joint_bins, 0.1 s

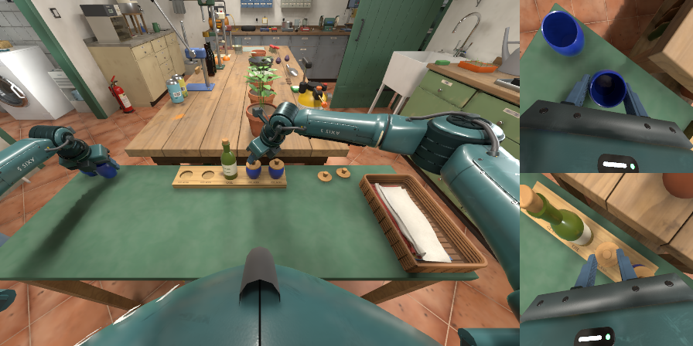R joints 87 20 -95 83 -102 55 19, 571 16 915, 34 37 -86, 74 -67 1, 36. L joints 60 60 -58 58 -112 62 18, 579 572 855, 39 15 -91, 38 -93 1, 58. Torso joints 368. Base. Head 0 45. Camera 111 0 1298, 71 0 -71, 0 -100 0

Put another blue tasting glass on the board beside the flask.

130 133 128 135 126 130 134 83 128 130 129 132 130 130 124 126 128 128 128 128 128 128
